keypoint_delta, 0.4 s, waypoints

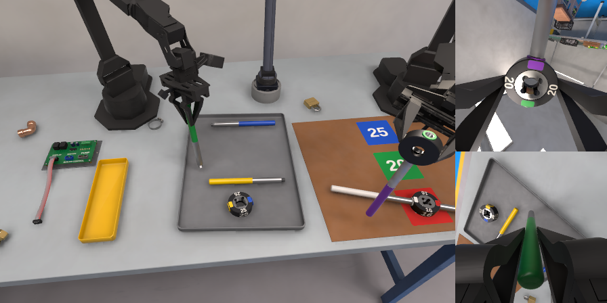R -100 483 535, 10 97 -22, -65 23 73, 16. L 318 371 337, -64 -1 -77, 76 16 -63, 59. Camera 647, -2 75 67, 100 2 0

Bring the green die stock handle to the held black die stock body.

R476488494502500506512496488 L500500500492498506508502494
